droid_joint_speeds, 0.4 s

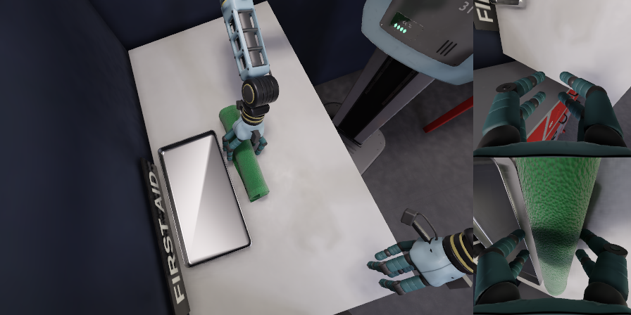R joints 104 45 -124 108 -114 52 100, 541 -180 38, 43 4 -90, -82 44 -37, 79, tips 19 -48 131, 19 47 131, -19 47 131, -19 -47 131. L joints 120 67 -123 114 79 -50 36, 554 256 159, 55 -16 -82, -78 23 -58, 20, tips 19 19 132, 19 -18 131, -19 -18 131, -19 18 131. Torso joints 695. Base. Camera 671 29 716, -14 -28 -95, -70 71 -11

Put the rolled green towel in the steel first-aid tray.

[-0.03, -0.03, 0.00, -0.05, 0.00, -0.01, 0.01, 0.39, 0.000, 0.016, 0.000, 0.000, -0.013, 0.000, 0.000, -0.010, 0.000, 0.000, 0.011, 0.000, 0.00, 0.00, 0.00, 0.00, 0.00, 0.00, 0.00, 0.82, 0.000, 0.000, 0.000, 0.000, 0.000, 0.000, 0.000, 0.000, 0.000, 0.000, 0.000, 0.000, 0.000, 0.000, 0.000, 0.000]
